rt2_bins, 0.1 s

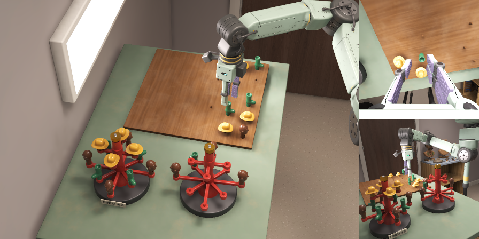R 653 -59 96, 0 1 -100, -9 -100 -1, 36. Base. Camera 300 1208 1320, 26 -65 -71, -93 -36 -2

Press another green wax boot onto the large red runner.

0 128 128 128 128 128 128 178 128 128 128
